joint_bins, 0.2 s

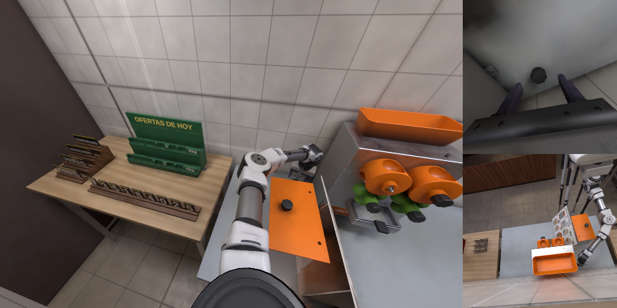R joints -11 86 105 60 -84 -69 -38, 895 -198 57, 18 2 -98, 23 97 7, 71. Torso joints 683. Base. Camera 252 21 724, 74 19 -65, 24 -97 0

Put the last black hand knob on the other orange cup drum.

133 119 126 109 117 133 146 165 129 128 128 128
